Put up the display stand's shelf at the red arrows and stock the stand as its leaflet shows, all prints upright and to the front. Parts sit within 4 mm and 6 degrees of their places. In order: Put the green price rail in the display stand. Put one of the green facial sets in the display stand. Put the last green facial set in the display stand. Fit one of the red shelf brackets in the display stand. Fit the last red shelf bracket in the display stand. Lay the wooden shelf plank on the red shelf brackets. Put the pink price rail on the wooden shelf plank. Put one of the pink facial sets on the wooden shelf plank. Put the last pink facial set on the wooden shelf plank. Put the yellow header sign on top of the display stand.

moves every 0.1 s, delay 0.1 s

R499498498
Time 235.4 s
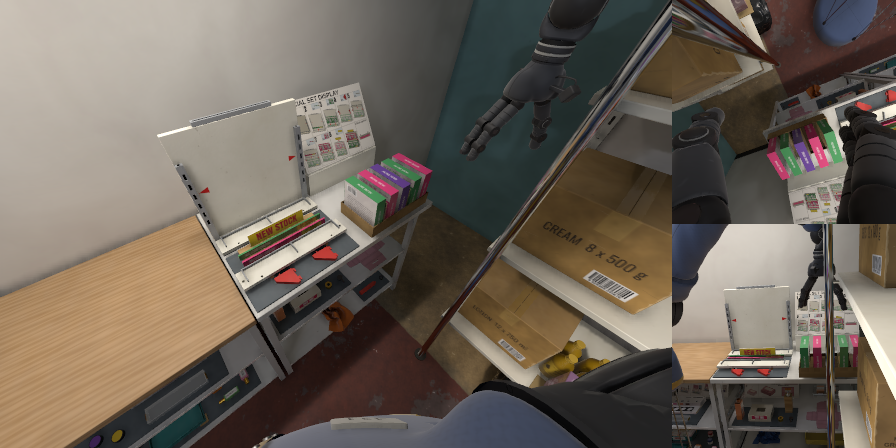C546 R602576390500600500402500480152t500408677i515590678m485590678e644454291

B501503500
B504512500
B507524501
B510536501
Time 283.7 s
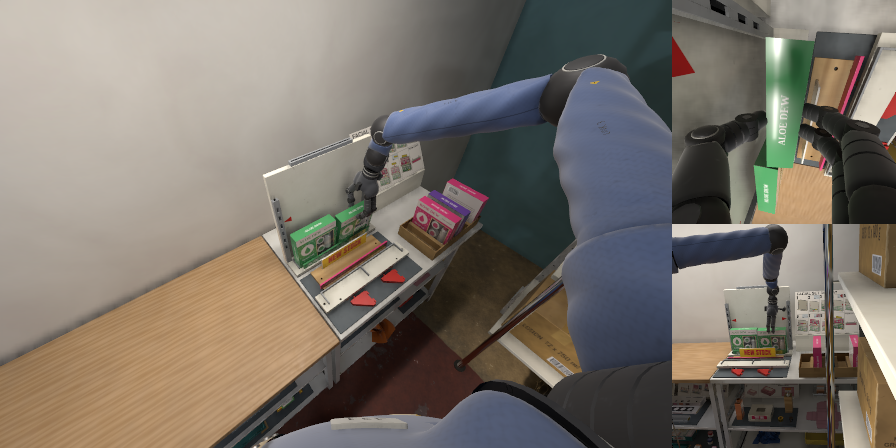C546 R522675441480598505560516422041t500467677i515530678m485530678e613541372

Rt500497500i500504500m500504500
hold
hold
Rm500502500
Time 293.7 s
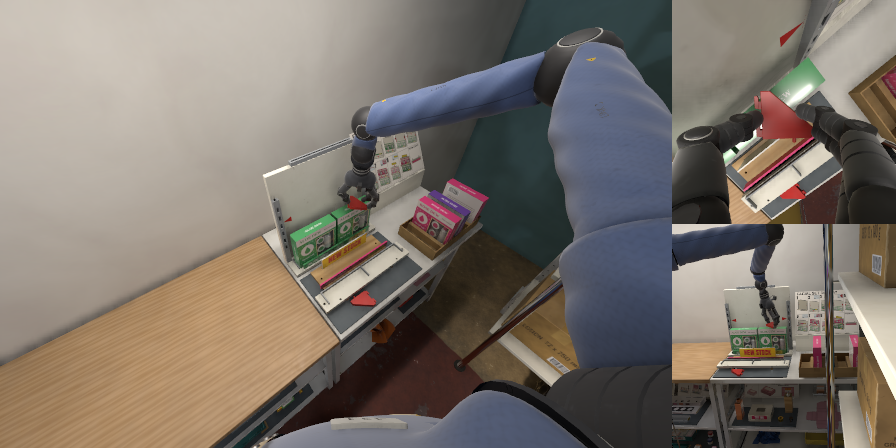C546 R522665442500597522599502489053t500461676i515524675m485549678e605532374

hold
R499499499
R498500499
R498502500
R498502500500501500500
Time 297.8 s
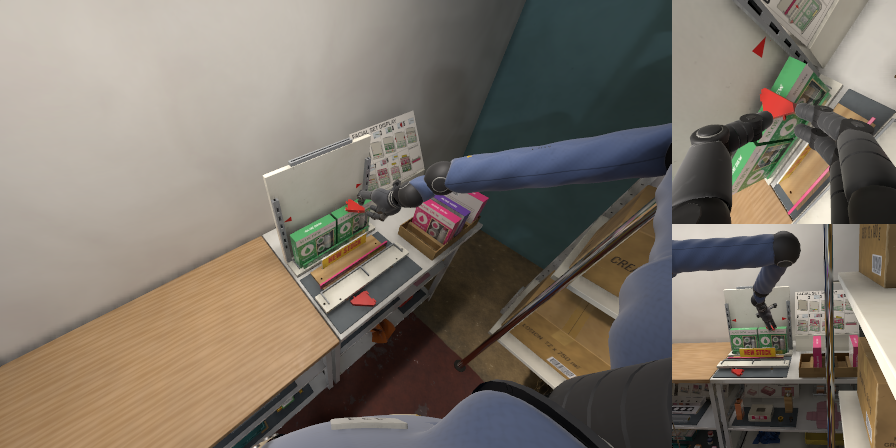C546 R531663430461568562573564476028t500474676i515524678m485525678e657553341

R507508490512504524500t500499500i500501500m500500501
R507509491511504524500i500501500e510536482
R506511492511503524500t500499501e501536492
R506513492511503524500
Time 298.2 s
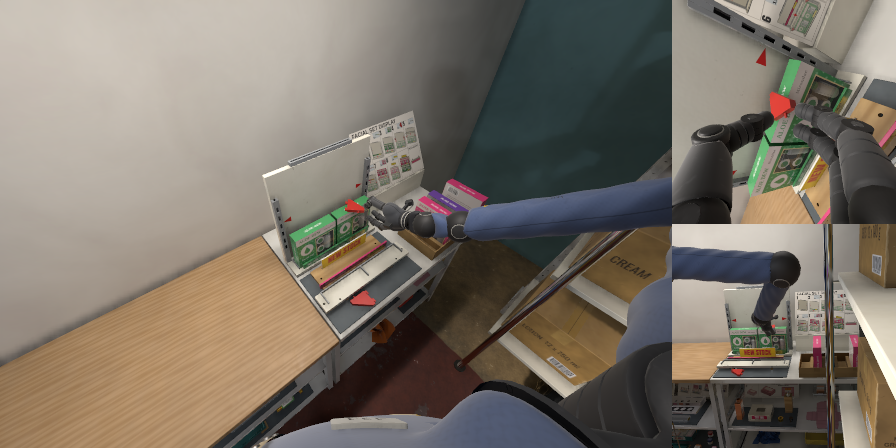C546 R534666427447543574546587482027t500475676i515523677m485524678e665568330

R503516497511502524500
R495517506512501526500
R490516511510501523500
R489511510506501513500
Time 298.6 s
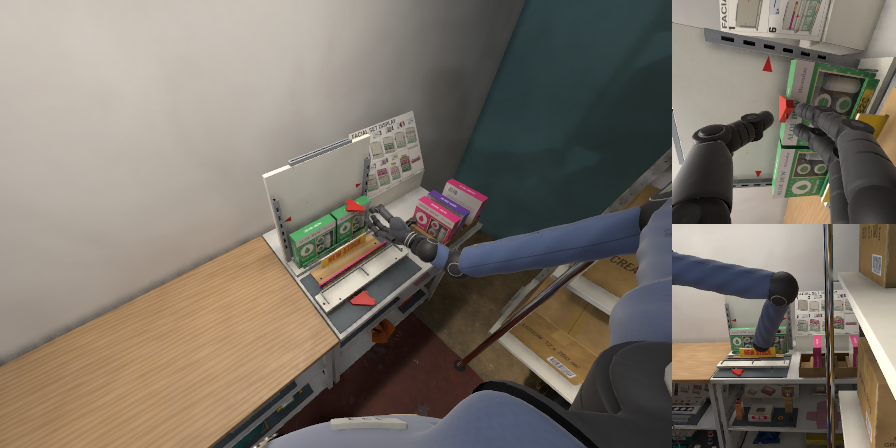C546 R535671428440511579511599495027t500475677i515524678m485524679e659586332

R492504506
R495499501502500501500
hold
hold
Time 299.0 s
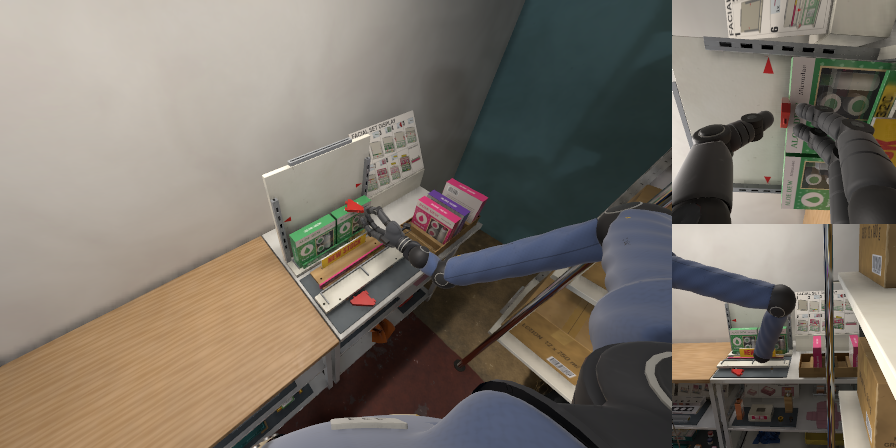C546 R532674430439500579500600500027t500475677i515524678m485524679e654595335

hold
hold
hold
R499499500
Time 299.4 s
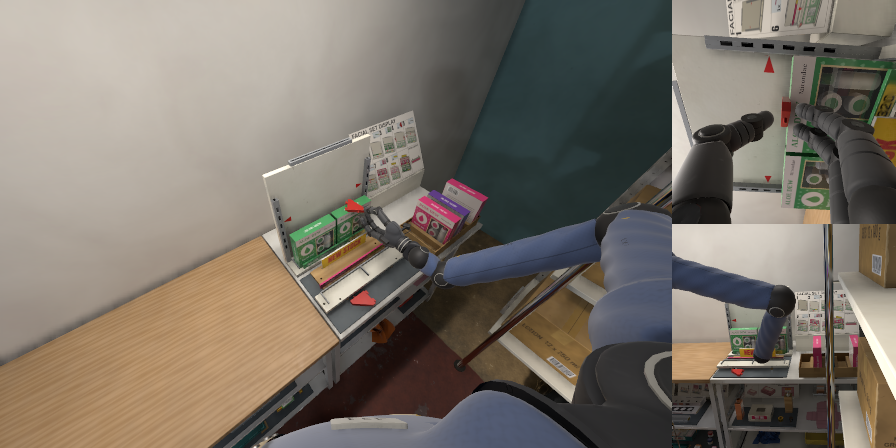C546 R532674431439499579500600500027t500475677i515524678m485524679e653595336

hold
R499499499
hold
hold
R496499502500501499500e495500505
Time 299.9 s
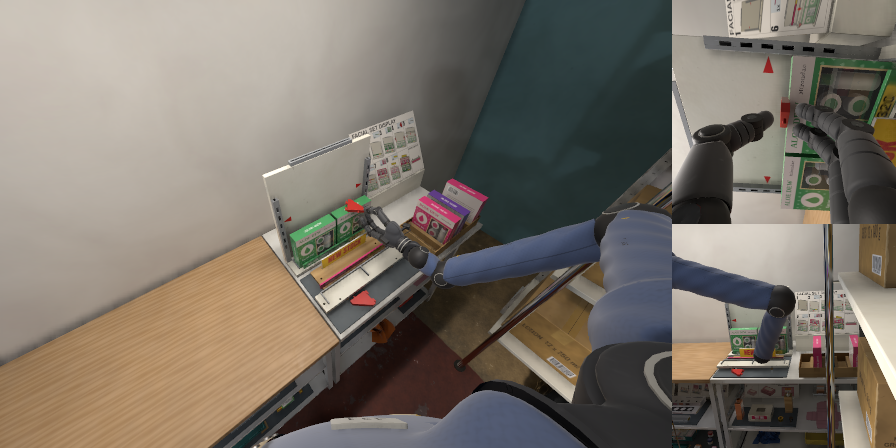C546 R532674431439499579500600500027t500475677i515524678m485524679e653595336

R493499505500502499500
R490499508500503500500
R490499509
R491498509500501499500
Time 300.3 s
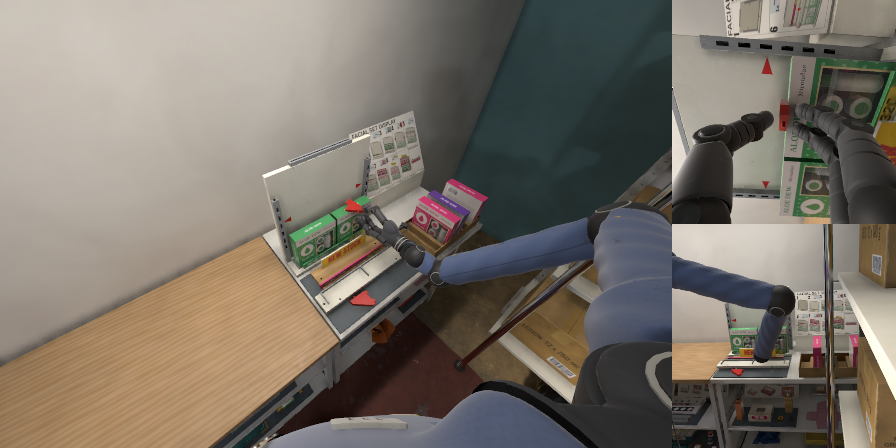C546 R529675434441500581500600500027t500475677i515524678m485524679e650596338

R492498508500501499500
R493498506
R495498504
hold
